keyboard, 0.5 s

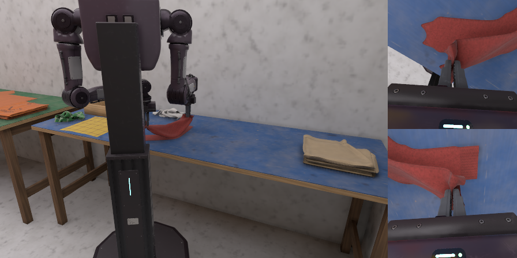R -33 476 1538, 0 100 0, 40 0 92, 3. L -259 474 1369, 0 100 0, 99 0 13, 5. Base. Camera 576, 0 35 94, 100 0 0

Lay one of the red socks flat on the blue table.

R> a12 f34 w17 x3 L> a13 f34 w17 z2
